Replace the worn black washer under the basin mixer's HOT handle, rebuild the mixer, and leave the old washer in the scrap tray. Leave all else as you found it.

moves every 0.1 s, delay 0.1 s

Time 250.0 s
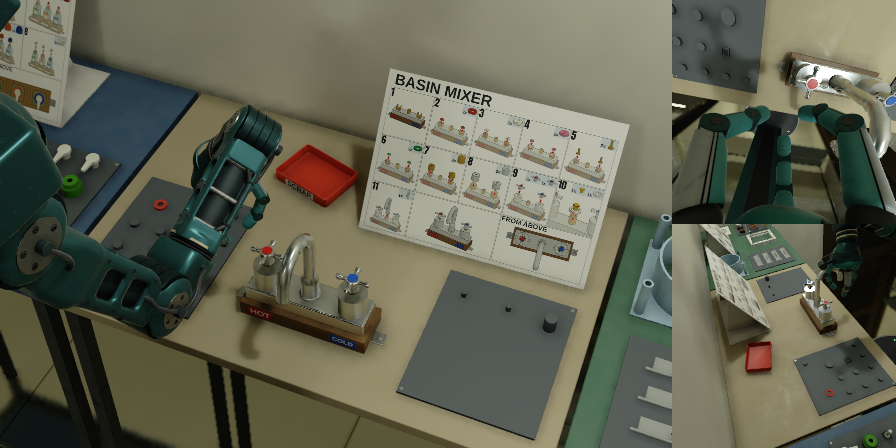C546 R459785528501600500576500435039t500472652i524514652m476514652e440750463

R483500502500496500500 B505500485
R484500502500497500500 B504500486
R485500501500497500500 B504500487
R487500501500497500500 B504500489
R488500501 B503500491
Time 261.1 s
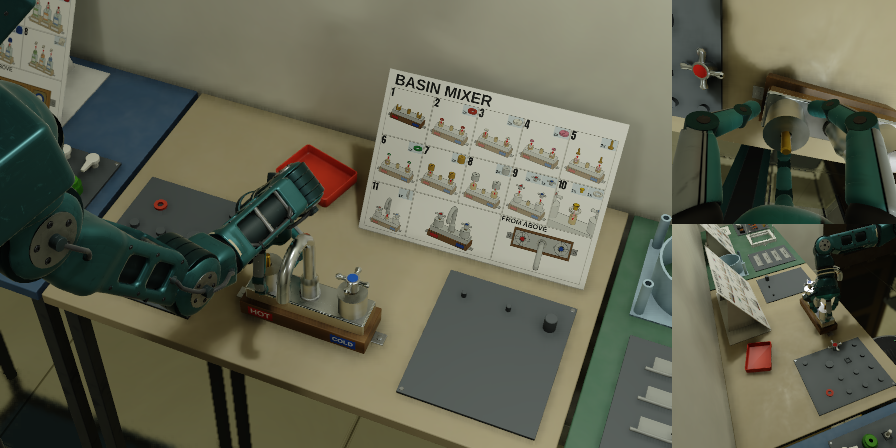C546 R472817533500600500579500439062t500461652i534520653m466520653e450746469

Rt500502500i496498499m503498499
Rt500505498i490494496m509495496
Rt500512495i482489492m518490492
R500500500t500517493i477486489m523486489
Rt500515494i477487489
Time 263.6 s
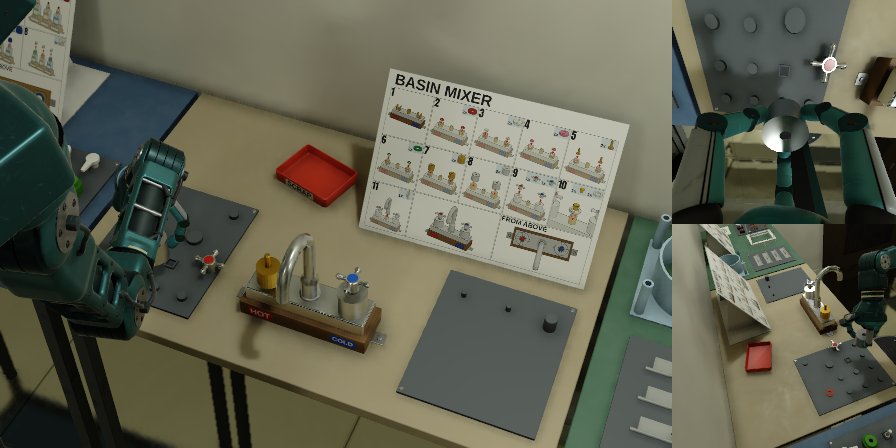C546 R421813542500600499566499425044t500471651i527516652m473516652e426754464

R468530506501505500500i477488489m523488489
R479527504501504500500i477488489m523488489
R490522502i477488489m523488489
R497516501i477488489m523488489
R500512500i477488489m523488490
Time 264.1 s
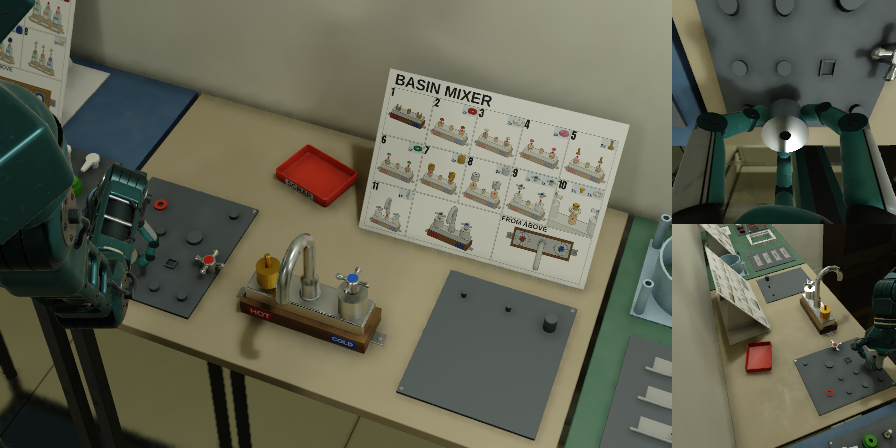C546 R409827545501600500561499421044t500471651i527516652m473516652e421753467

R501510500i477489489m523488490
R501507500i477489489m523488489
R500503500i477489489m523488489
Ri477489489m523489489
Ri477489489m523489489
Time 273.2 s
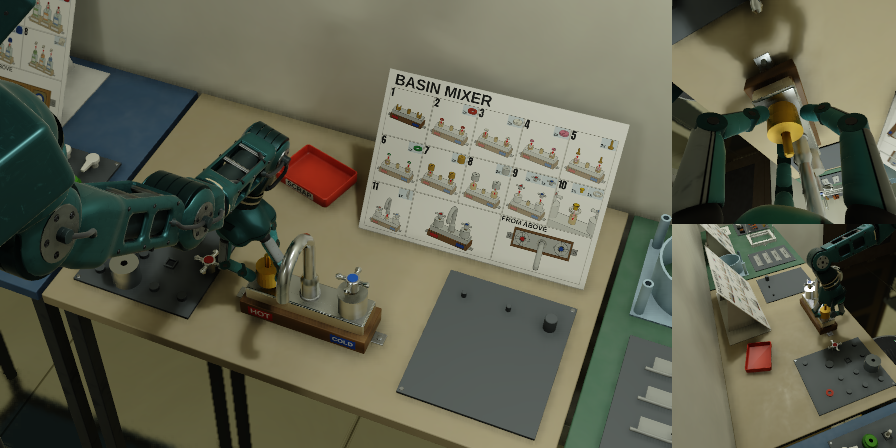C546 R472817533526596489596477517044t500471651i527515652m473516652e448733487

R502500501501555500500
R502500501501554500500t500498501
R502501500501551500500
R502500500501546500500t500498500i501501500m499500500
R502500500500536500500
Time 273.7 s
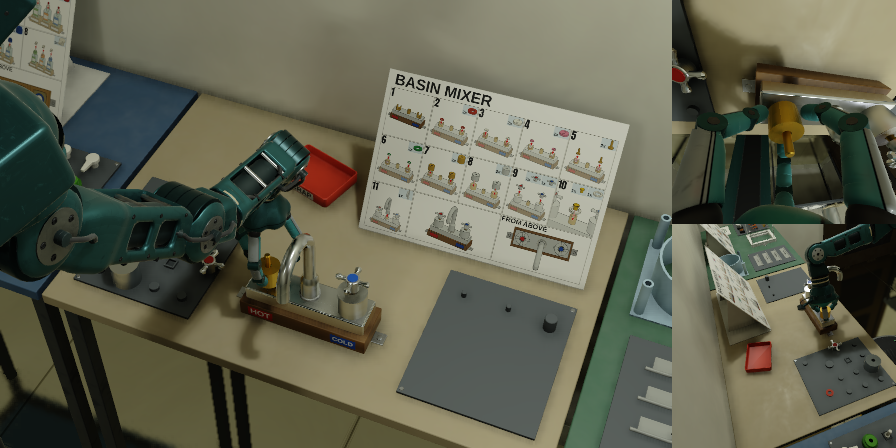C546 R472817533505596473567476430045t500470652i527516652m472516652e451736482

R501500500500526500500t500498500
R500500500500515500500
R500500500500508500500
hold
hold
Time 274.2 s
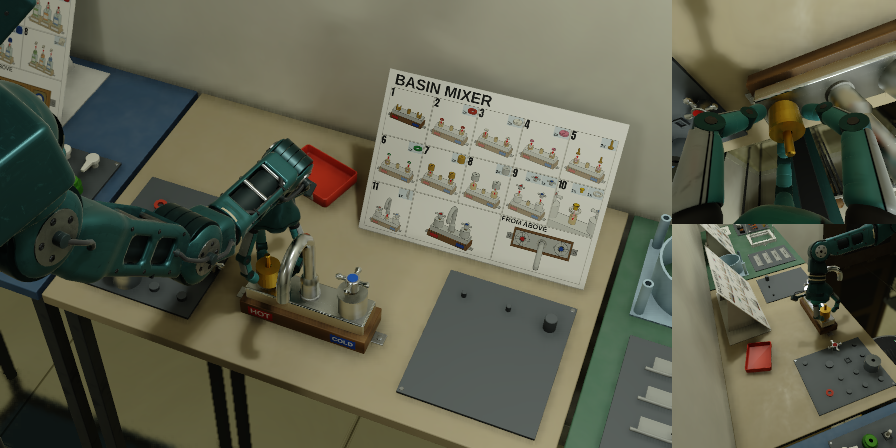C546 R472817534493596473532477408048t500468652i528516652m472516652e450740477

hold
Rt500504500i495497500m504498500
Rt500510500i492495500
Ri496498500m504498500
Rt500504500i501500500m501500500
Ri495497498m504498498
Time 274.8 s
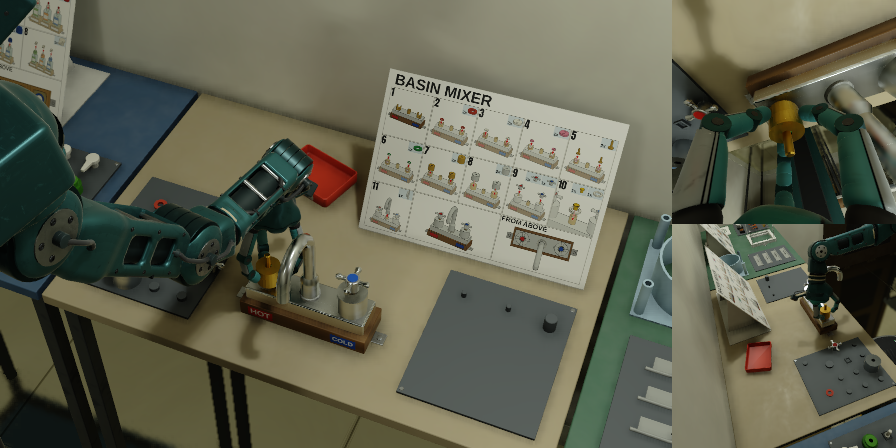C546 R473817534493596473531477408039t500474652i525514653m474515653e450741477

Rt500505497i488493495m510494496
Rt500508496i485492494m513493495
hold
R499500500500494500500i487493495
R499500500500483500500
R498500499500467500500t500507498
R498500499500452500500
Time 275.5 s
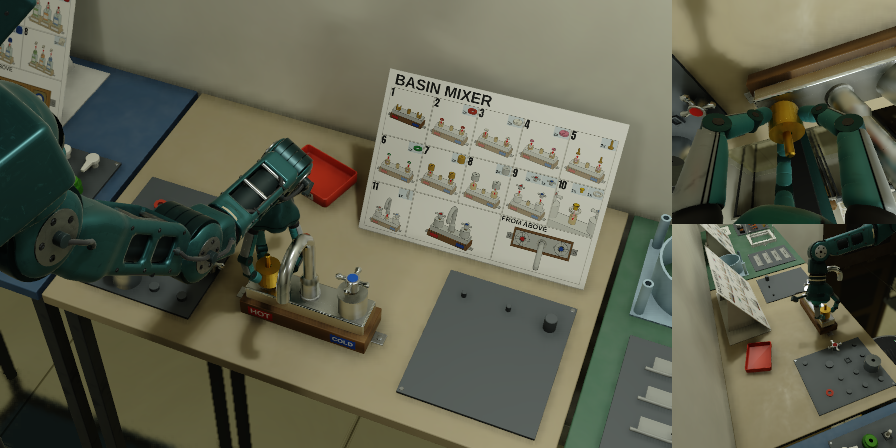C546 R473817533496596473541477412037t500475651i524514652m475514652e450740478

R498500499500443500500
R498499498500440500500
R498499498500439500500t500509497i486492495m513493495
R499500498499439500500t500510496i484491493m515492494
R500500498499440500500t500511495i483490492m517491493
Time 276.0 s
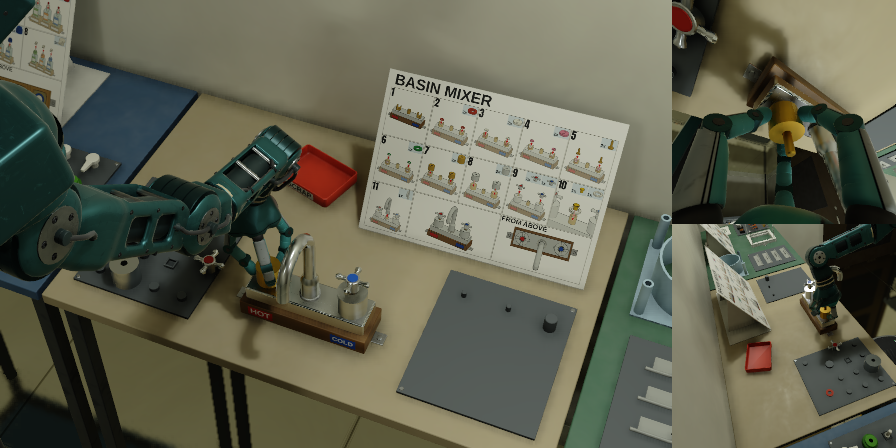C546 R472817533521596482596476486037t500475652i523514652m475514652e449734485

R500500498500440500500m517491493
R501500498500439500500m517491493
R502499498500439499500t500511496m517491493
R502499499500440499500
R502500500500440499500
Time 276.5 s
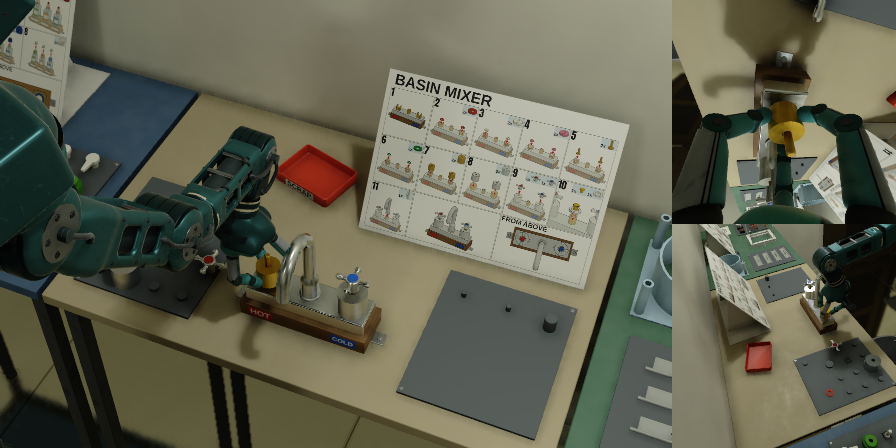C546 R472817532525596511556476579036t500475651i523513652m476514652e443741481

R503500500500439499500
R503500501500439499500
R502500501500446498500
R502500502501457498500
R501500502501471499500
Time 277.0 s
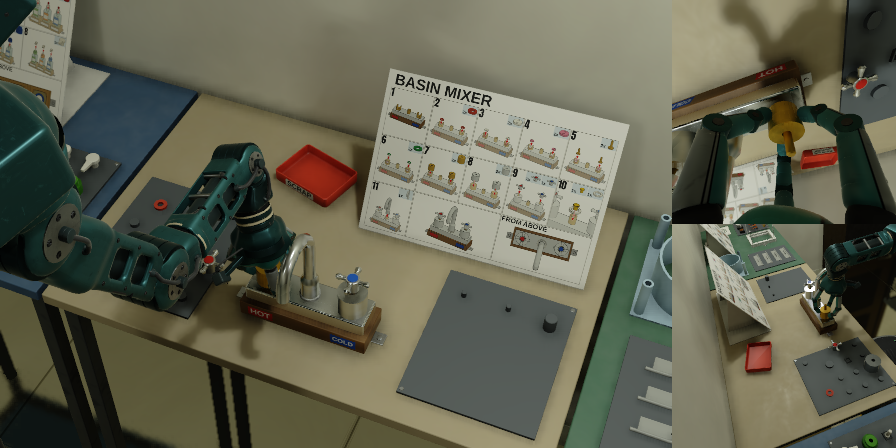C546 R473817532503596527458477588036t500475651i523513652m476514652e439748471

hold
hold
hold
R499500501501501499500t500506498i491495497m509495497
R499501501501504500500t500501500i499500500m501500500
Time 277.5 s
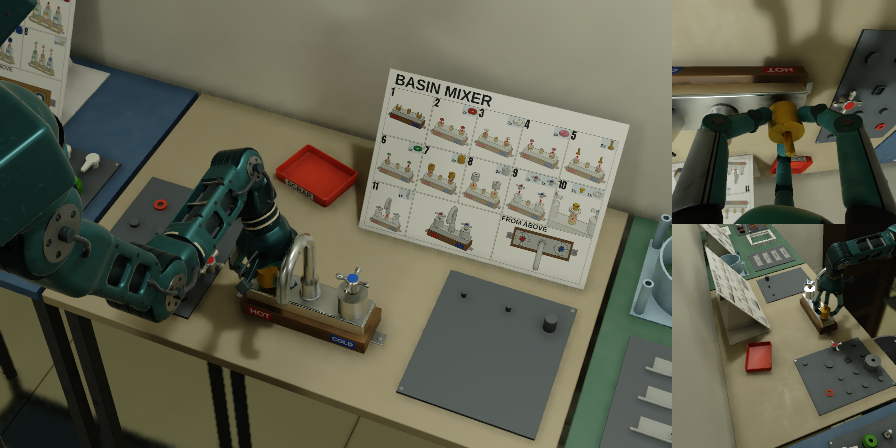C546 R473817532496596527437477574036t500475651i523513652m476514652e439750469

R499501501501512500500t500499500i501500500m499500500
R498501502501521500500t500498500i501501500m499501500
R498501502500535500500t500498500i502501500m499501500
R498500502500547500500t500498500i502501500m498501500
R498499502500553500500t500498500i503502500
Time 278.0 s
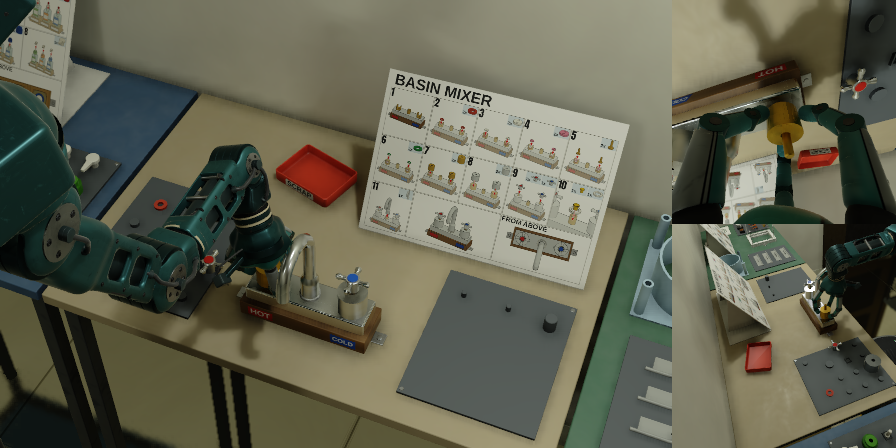C546 R472817532507596527471477593042t500471652i525515653m473515653e439748472

R498499502500554500500t500499499i502501500
R499499502500555500500
R500500501500555500500
R501500502500555501500t500499501
R501500502500555501500t500498501i501501500
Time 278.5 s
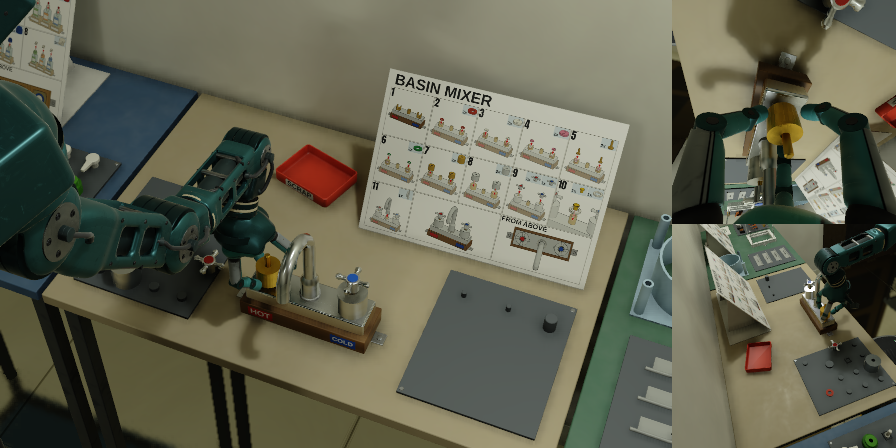C546 R472817533527596508562476575046t500470651i527516653m472516653e443740481

R501499502500555500500
R501499502500555500500
R501499502501555500500t500499500
R501500502501556500500
R502501501500555501500
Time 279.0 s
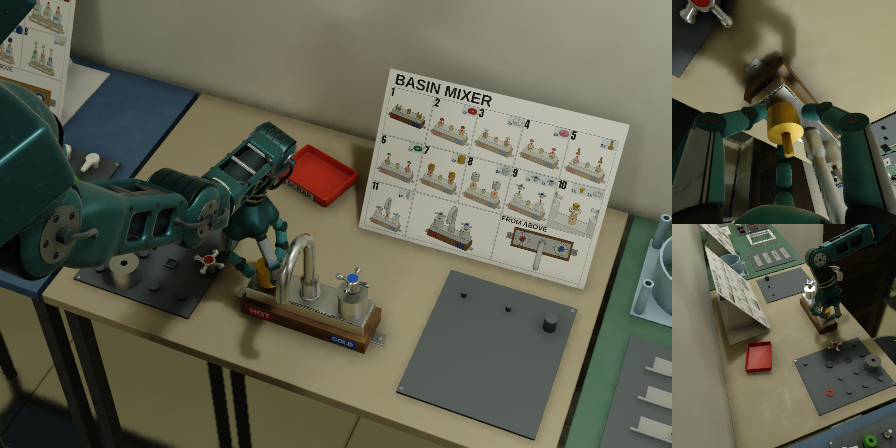C546 R472817533522596482596476488048t500468652i528516653m472516653e449733486

R503500501500554501500
R503500500501551500500
R502500500501546499500
R501500500500536500500
R500500500500526500500
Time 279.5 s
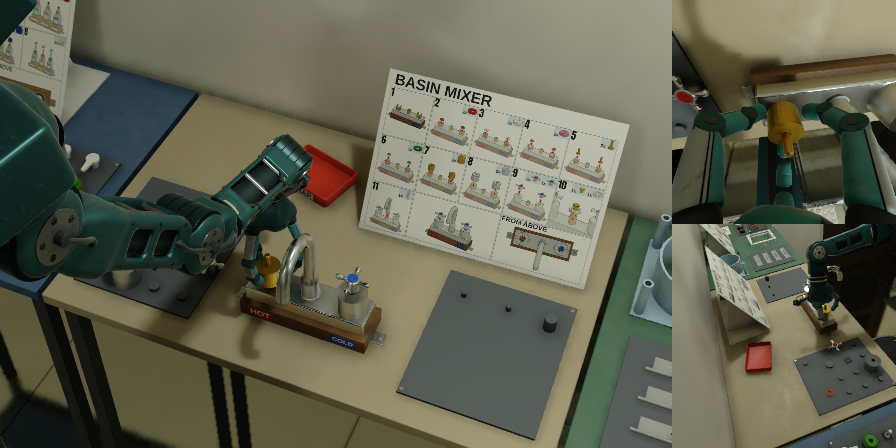C546 R473817533499596473549477416048t500468652i528516653m472516653e451738480

R500500500500515500500
R500500500500507500500
R501500500500503499500
hold
hold
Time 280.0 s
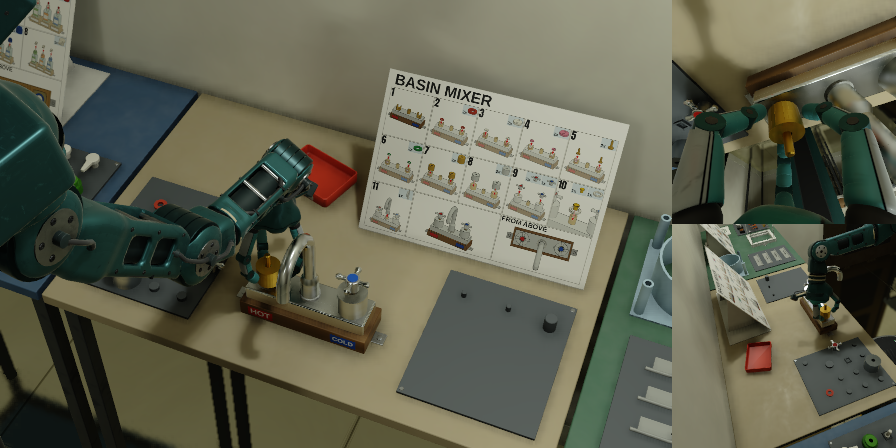C546 R473817533493596473530477408048t500468652i528516653m472516653e450741477

hold
Rt500505500i495497500m505497500
Rt500510500
Rt500505500
Rt500505500i495497500m500500499
Rt500503499i495497498m506497498
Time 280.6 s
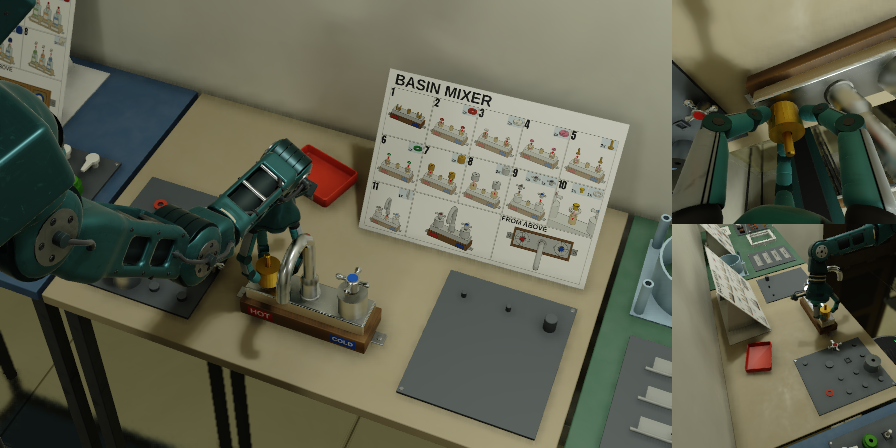C546 R473817533493596473531476408040t500474653i525514653m474515653e450741477

Rt500508497i489494495m512493495
Rt500509496i488493494m514492494
Rm513492495
R499500500500494500500
R499500500500482500500
R498500500500467500500i487493495m513492495
R498500499500452500500
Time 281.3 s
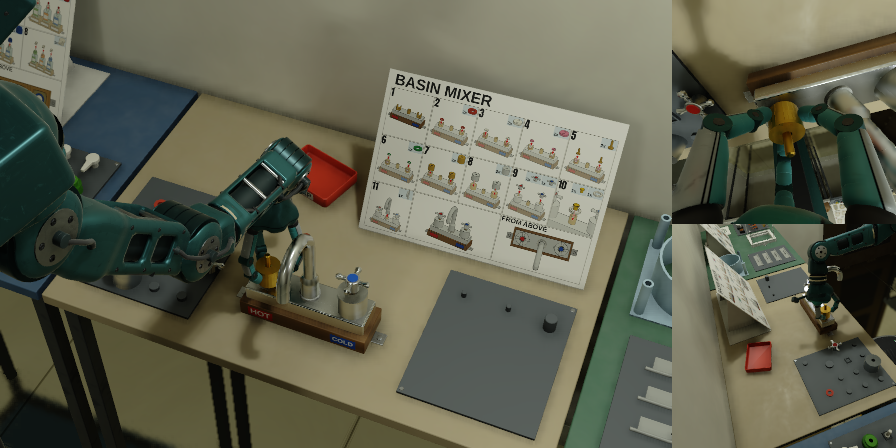C546 R472817533498596473546477414037t500475652i524514652m476514652e450740478

R498500499499443500500
R498500499499440500500
R498499498500440501500t500510496i486492494m515491494
R499499498500440501500t500511496i484492493m517490493
R500500498500439500500t500512495i484491492m517490492
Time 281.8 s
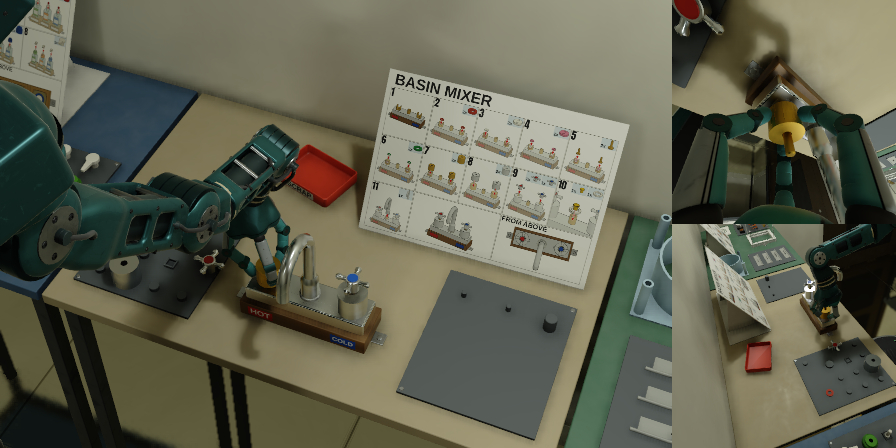C546 R472817533522596485597477496037t500475652i523514652m476514652e450734485

R500500498500439499500
R501499498499439499500i484491493
R501499499499440499500
R502500499500439499500
R502500499500439499500
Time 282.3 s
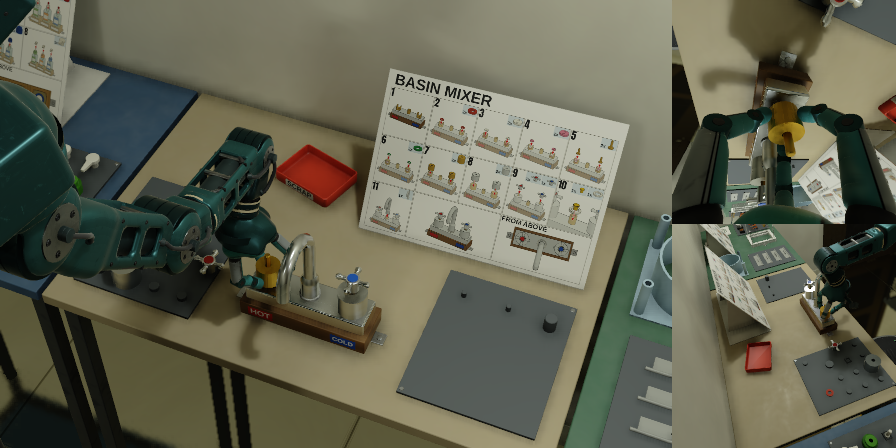C546 R472817532524596513547477585037t500475652i523513652m476514652e443740481

R502499500500439499500
R503499501500439499500
R502500501500446499500
R502500501501457499500
R501499501501472499500
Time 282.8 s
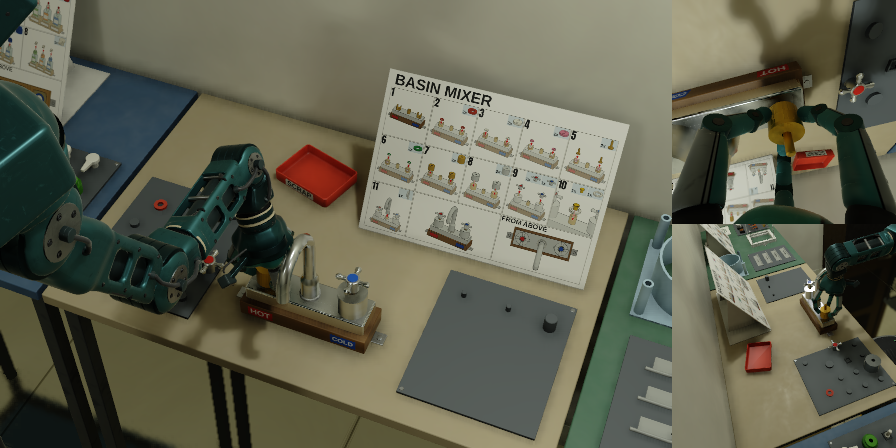C546 R473817532500596527451477584037t500475652i523513652m476514652e439748471

R500499501501487499500
hold
hold
R499500501501501499500t500509497i488494495m513492495
R499501501501504499500t500503499i496498499m505497499
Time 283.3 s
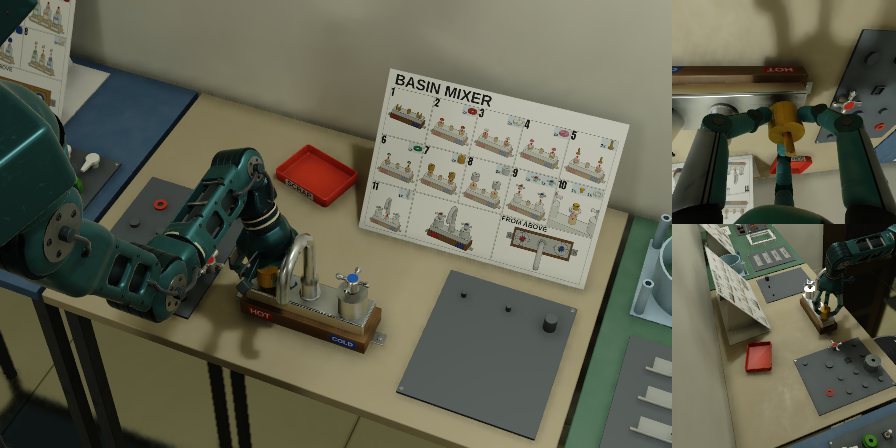C546 R473817532496596527437477574037t500475652i523513652m476514652e439750469

R499501501501512500500t500499500i501500500m499500500
R498501501501522500500t500499500i501501500
R497501502500535500500t500498500i501501500m499501500
R498500502500546500500t500498500i502501500m498501500
R498499502500553500500t500498500i503502500m497502500
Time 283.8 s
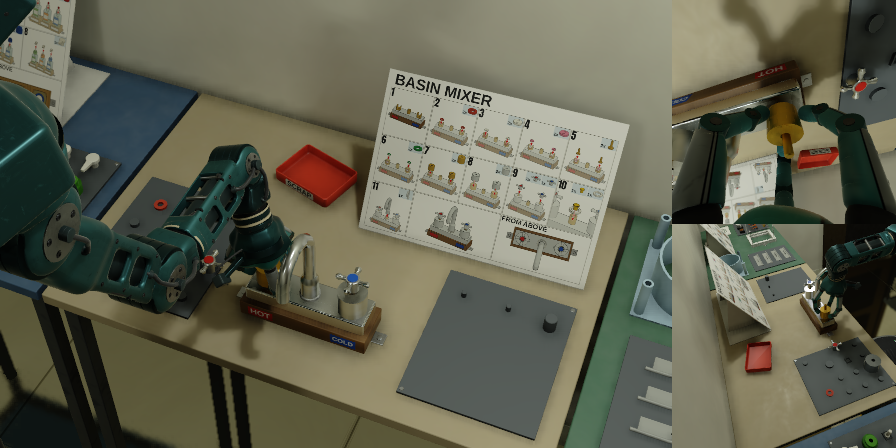C546 R472817532507596527471477593042t500471652i525514652m474515653e439748472

R498499501500555500500t500498499
R499499502500555500500m499500499
R500500502500555501500
R501500502500555501500t500499501
R501500502500556500500t500499501
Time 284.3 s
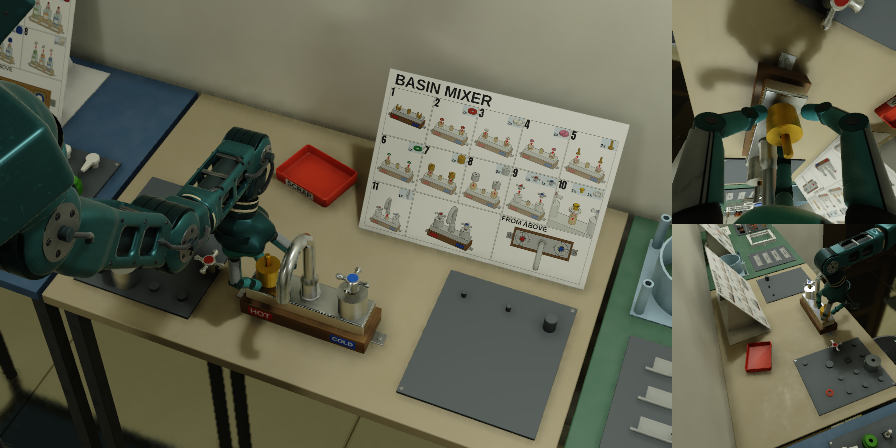C546 R472817533526596509562476575047t500469651i528516652m472516652e443740482

R501499502500556500500i501500500m500500501
R501499502500555500500t500499500
R501499502501555500500
R501500502501555500500
R502501501501555501500
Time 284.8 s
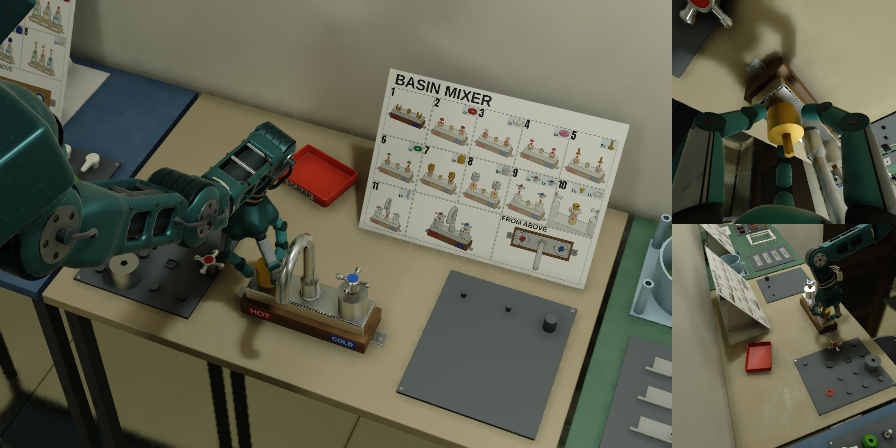C546 R472817533522596482596476487049t500467652i528516652m472516653e449733487

R503500501501554501500
R503500500500551500500
R502500500500546500500
R501500500500536500500
R501500500500525500500
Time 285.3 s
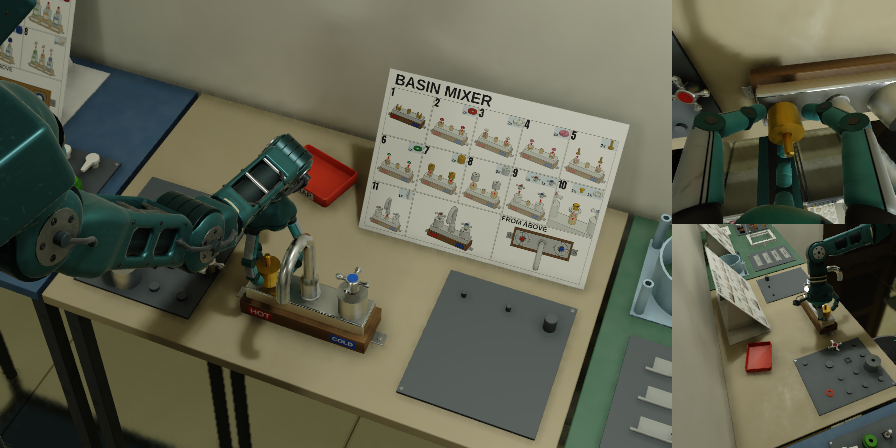C546 R473817533498596472549477416049t500467652i528516652m472516653e451738480

R500500500500515500500
R500500500501508499500
R500501499500503499500
hold
hold
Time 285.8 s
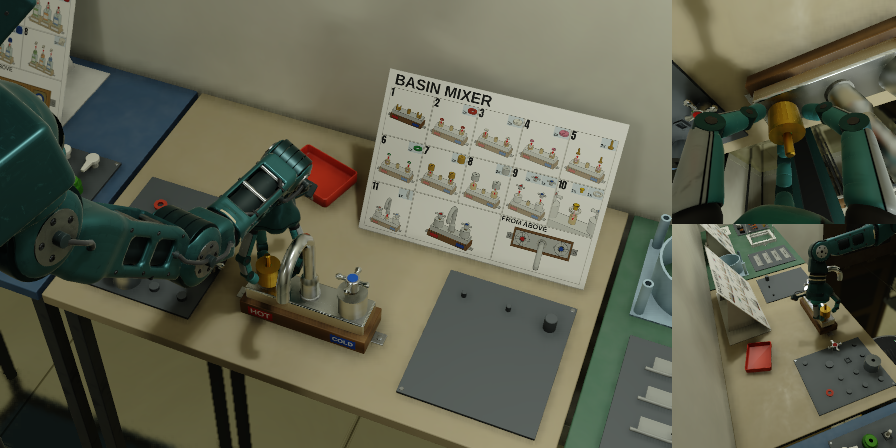C546 R473817533493596473531476408049t500467652i528516652m472516653e450741477

hold
Rt500505500i495497500m505497500
Rt500510500i492495500
Rt500505500i496498500m505497499
Rt500505500i500500499m501499499
Rt500503499i495497498m506496498
Rt500508497i488493496m512493496
Rt500509496i486492495m514492494
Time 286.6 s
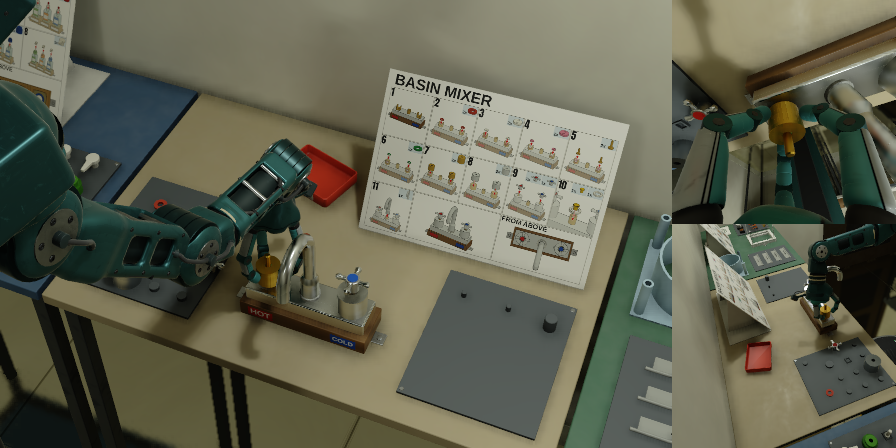C546 R472817533493596473531476408039t500473653i525514652m475514653e450741477

hold
R500500500500494500500
R499499500500483500500m513493495
R499499500500467500500m514492494
R498500500500452500500m513493495
R498499500500443500500t500509497m514493495
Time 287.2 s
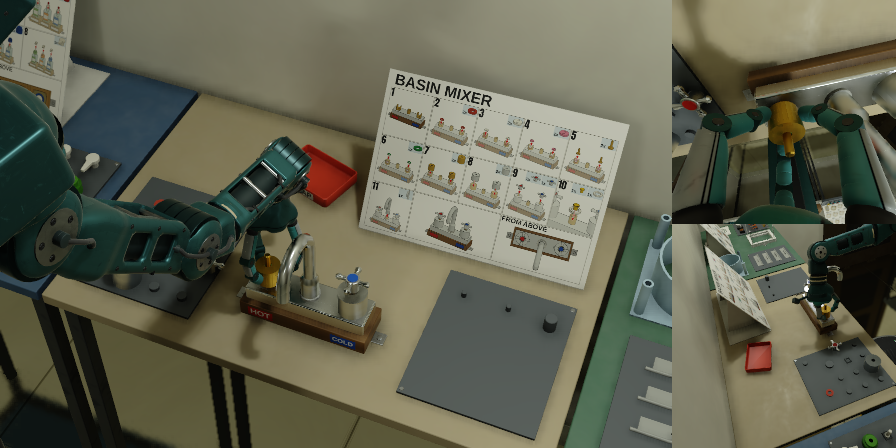C546 R472817533500596473553476418037t500474652i524514652m476514653e450739479

R498499499500440500500t500510496i485492494m515492494
R498499498499439501500t500512495i484491492m517490492
R499499498499439500500i483491492m518490492
R499499498499439500500
R500499498500440500500
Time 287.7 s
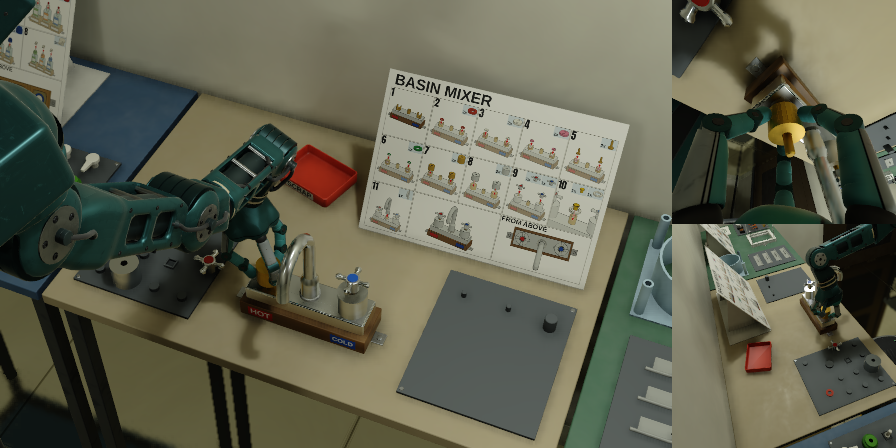C546 R472817533524596487597476507037t500474652i523513652m476514653e449734485

R500499498500440500500
R501499498499439499500
R502499499499439499500
R502499499500439499500
R502499500500439499500
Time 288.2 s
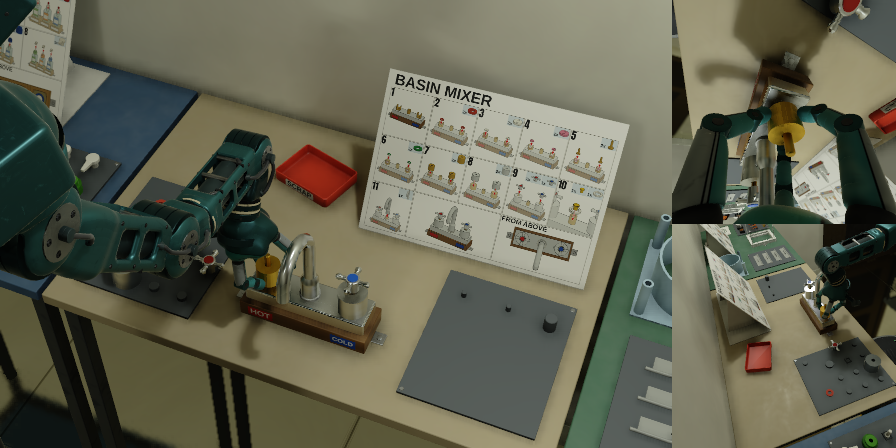C546 R472817532522596516538477590037t500474652i523513652m476514653e442742479

R502499500500439499500
R502499500500446499500
R502499501501457499500
R501499501501472498500
R500499501501487498500
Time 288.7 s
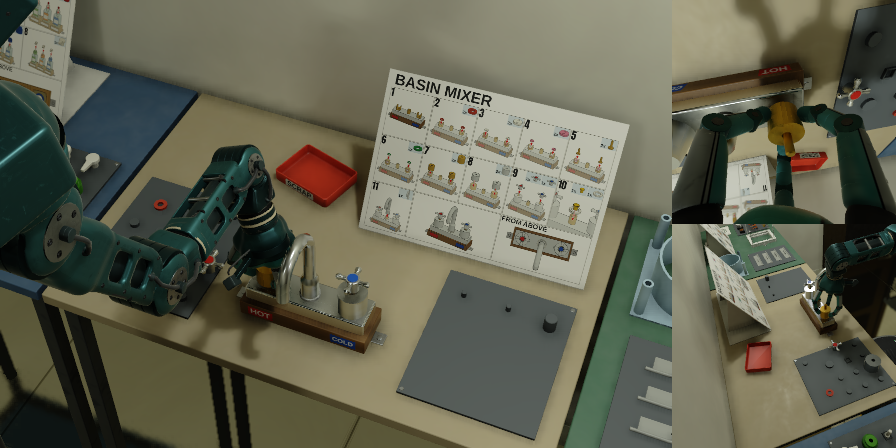C546 R473817532498596527446476581037t500474652i523513652m476514653e439749470

hold
hold
R500500501501502500500t500510496i488493495m513492494
R499500501501504500500t500503499i496498499m505497499
R499500501500512500500t500499500i501500500m499500500
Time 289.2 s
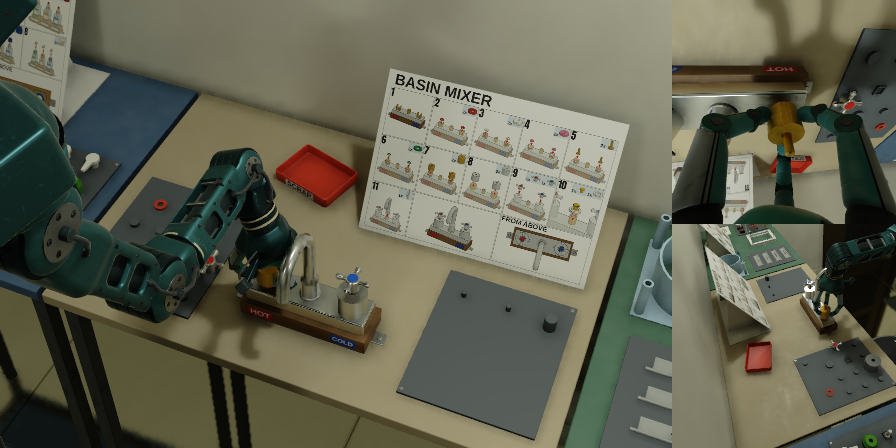C546 R473817532497596527437477575037t500474652i523513652m476514653e438750469

R498500501500521500500t500499500m499501500
R498500501500535500500t500499500i501501500m498501500
R498500501500547500500t500498500i502501500m498501500
R498500501500553500500t500497500i503502500m497502500
R498500501500554500500
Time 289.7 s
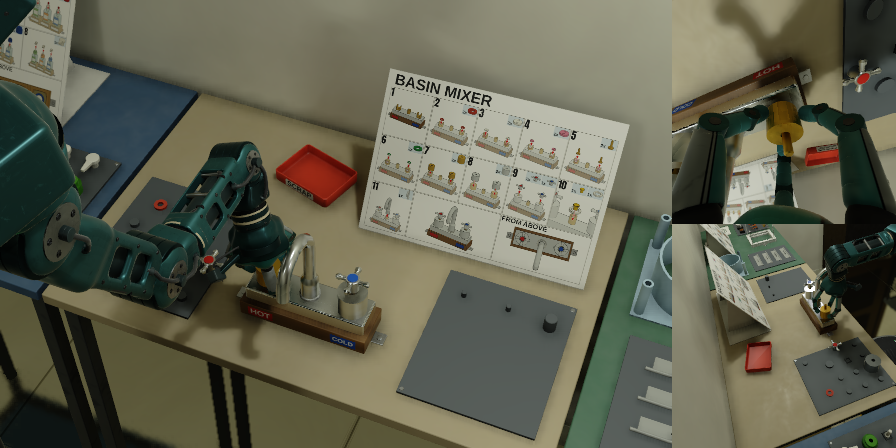C546 R472817532510596526480477595042t500470652i525514652m474515653e439747474

R499500501500555501500
R500500502500555501500
R500499502500555500500i501501500
R501499502500555500500
R501500502500556500500t500499500m500500499
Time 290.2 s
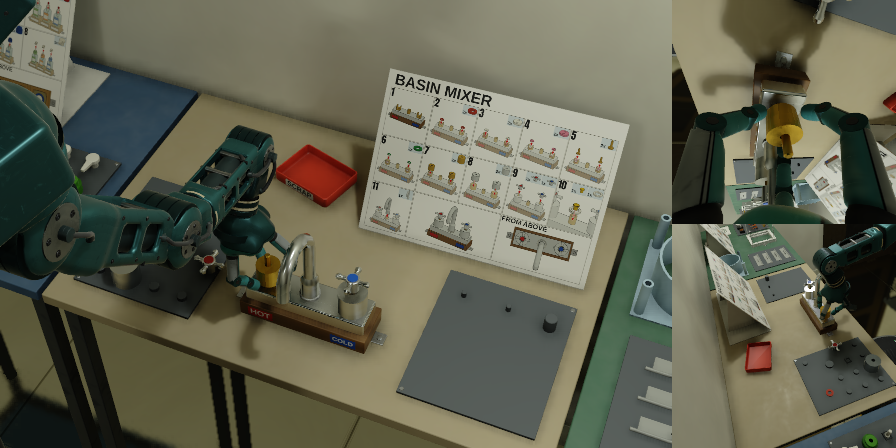C546 R472817533527596506569476569048t500468652i527516652m471517653e444738483

R501500502500555501500
R501499502501555501500
R502499502501555500500
R502500501500555500500
R502500500500554500500
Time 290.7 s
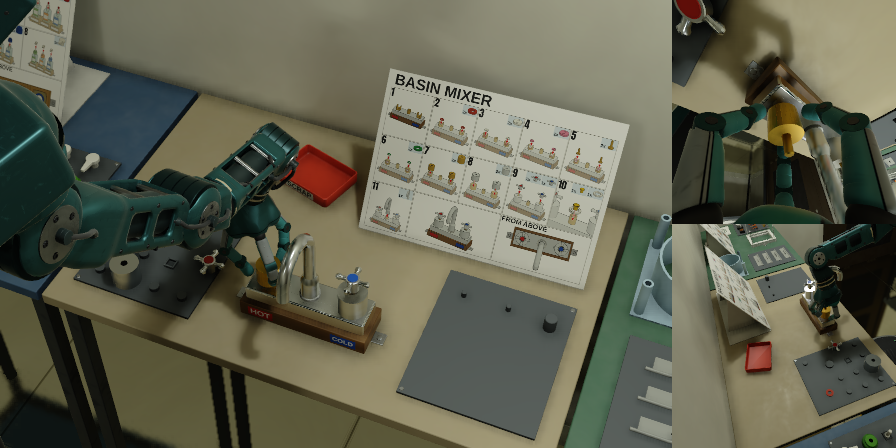C546 R472817533519596480595476478049t500467652i528516652m471516652e450733486

R503500500501551500500
R502501500501546500500
R502500500500536500500
R501500500500526500500
R500500500500515500500
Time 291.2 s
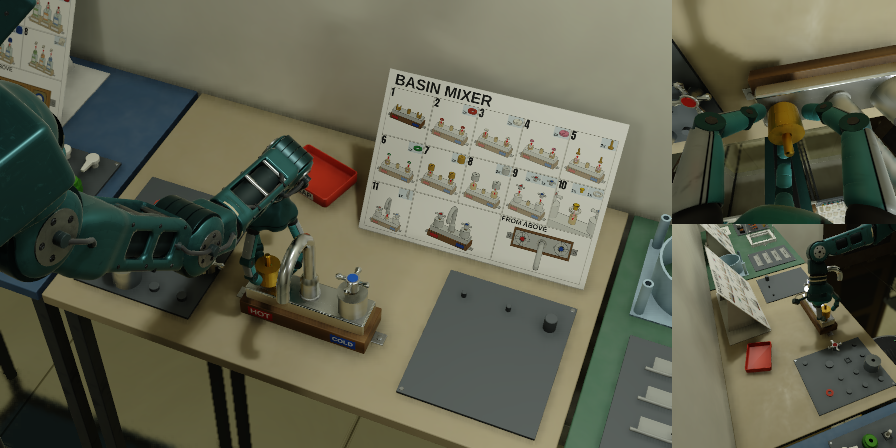C546 R473817533497596472545477414049t500467652i528516652m471517652e451739479

R500500500500508500500
hold
hold
Rt500503500i498499500m502499500
Rt500508500i496498500m507496500
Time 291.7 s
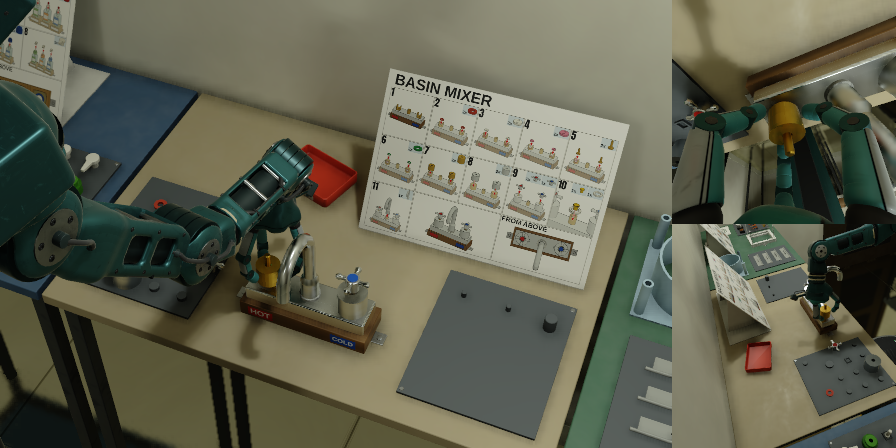C546 R473817533493596473531477408049t500467652i528516652m471517652e450741477

Rt500505500m509495500
Rt500505500i496498500m504498500
Rt500501500i496498500m499501500
Rt500505498i494497498m506496497
Rt500509496i489493495m513492494
Rt500510496m514492494
R500500500500498500500t500509497
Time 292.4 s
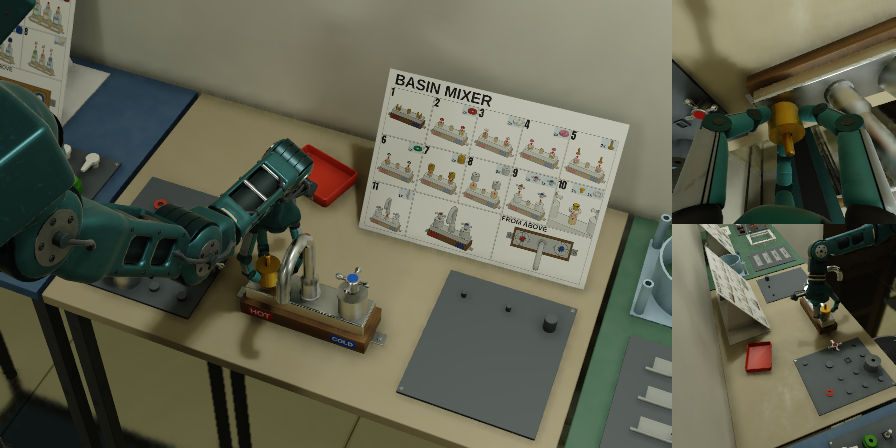C546 R473817533493596473531477408038t500474652i524514652m475514652e450741477

R499500500500488500500
R499500500500476500500i489494496
R498500500500460500500m512493495
R498500500500447500500
R498500499500440500500t500510496i487493494m514492494
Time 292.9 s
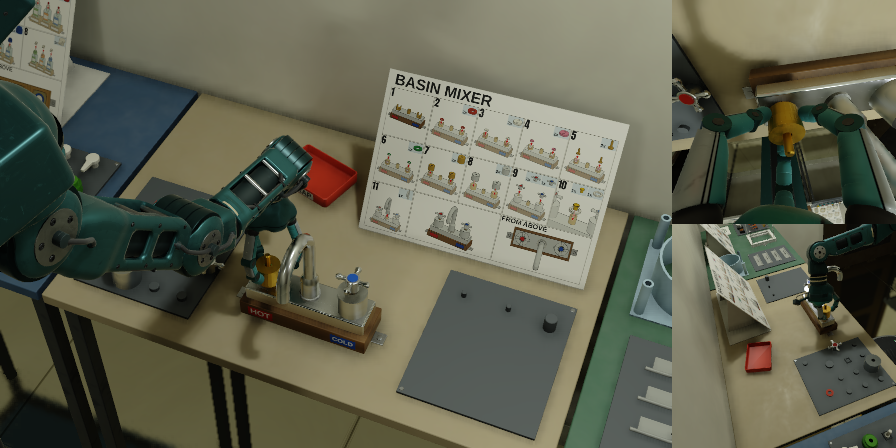C546 R472817533502596473560477423038t500474652i524514652m476514652e451738480

R498500499500439500500t500511496i486492494m516491494
R498500498500439500500t500513495i484491493m517490492
R499499498499439500500i485492493
R500500498499439500500i485492493
R500500498499439500500i484492493
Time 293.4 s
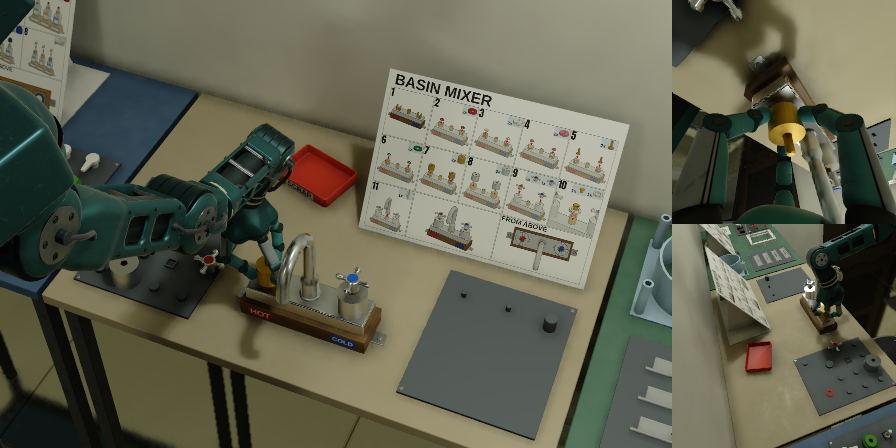C546 R472817533525596490596476518037t500474652i524514652m476514652e448735485

R501499498500439499500
R501500499500439499500
R502500499500440499500
R502499500500439499500
R502500500500439499500
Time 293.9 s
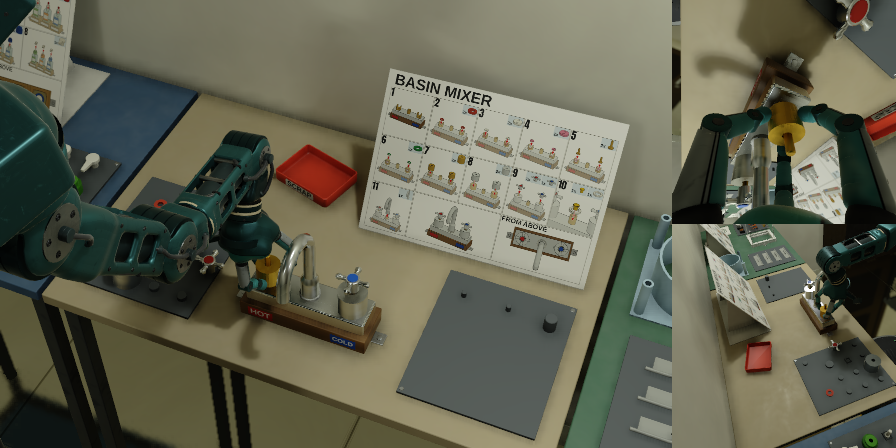C546 R472817532520596518528476593037t500474652i524514652m476514652e442743478

R502500501500441499500
R502499501500451499500
R501499501501464498500
R500500501501480499500
hold
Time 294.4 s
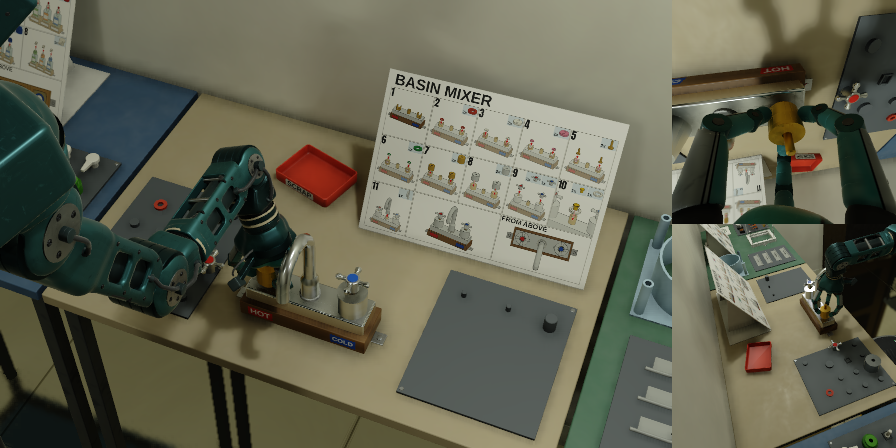C546 R473817532498596527442477578037t500474652i524514652m476514652e439749470

hold
R499500501501500499500
hold
Rt500509496i488494495m512492495
R499500501501501500500t500503499i496498499m504497499
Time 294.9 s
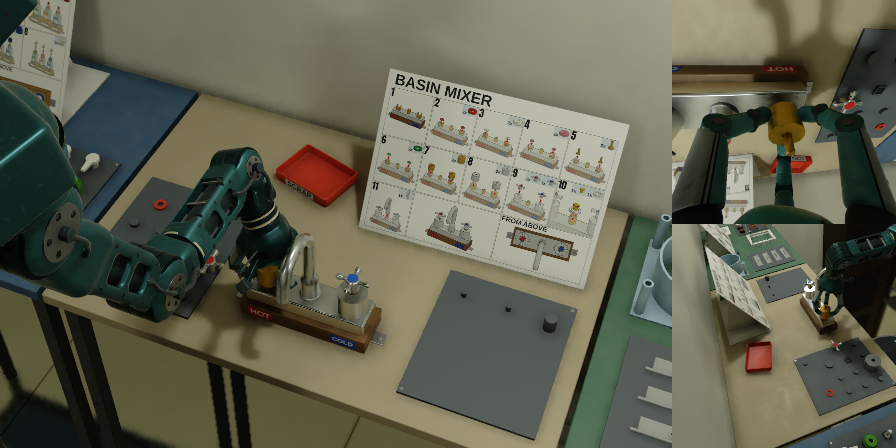C546 R473817532497596527437477574037t500474652i524514652m476514652e438750469

R499500501501504500500t500499500i501500500m499500500
R499500500500512500500t500499500i501501500m499501500
R498500501500522500500t500499500i502501500m499501500
R498500501500535500500t500498500i502501500m498501500
R498500501501546500500t500497500i502501500m498501500
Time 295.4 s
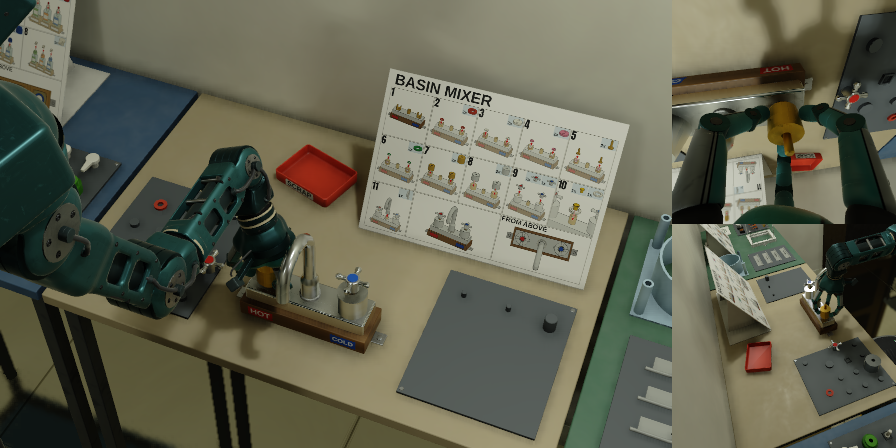C546 R473817532501596527450477584041t500472652i525514652m474515652e438749470

R498500501500552500500
R498500501500554501500
R499499502500555501500t500499500i501501500
R500499502500556500500t500499500
R500499502500556500500
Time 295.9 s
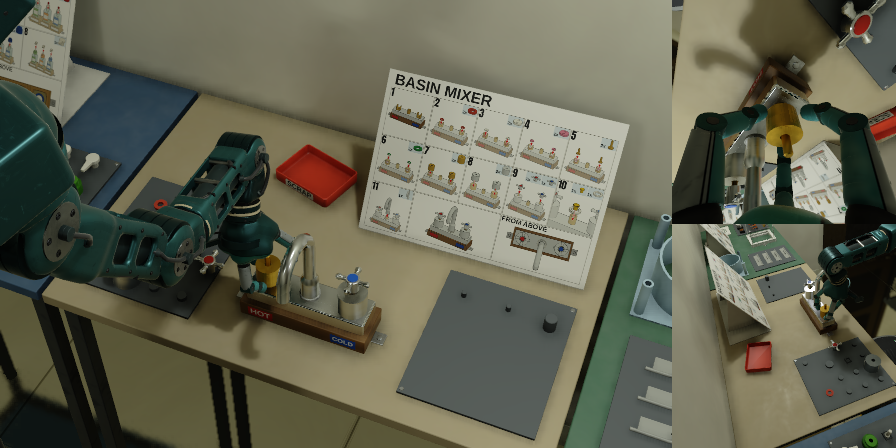C546 R472817533523596516536476590046t500469652i527516652m472516653e442742479

R500500501500555501500t500499500
R501500502500555501500
R502500502500555500500
R502499502500555500500
R501500501500555500500
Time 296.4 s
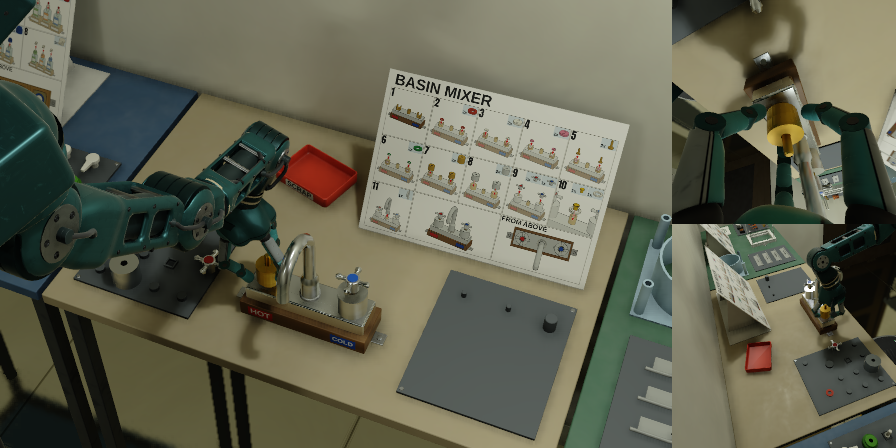C546 R472817533526596489596476517048t500467652i528516652m472516653e448733486

R502500501501555500500
R502500501501555500500
R503500501501551500500
R502500500500546500500
R501500500500536500500
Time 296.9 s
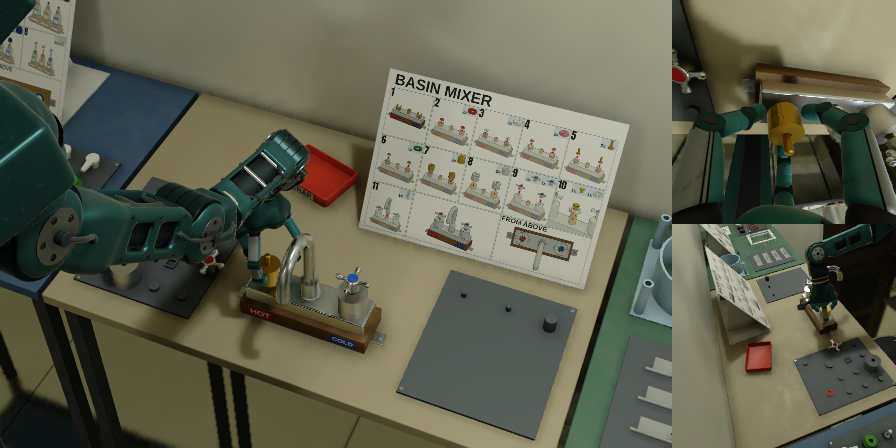C546 R472816533505596473567476429048t500467652i528516652m472516653e451737482

R501500500501525500500
R500501500501515500500
R500500500500508500500
hold
hold
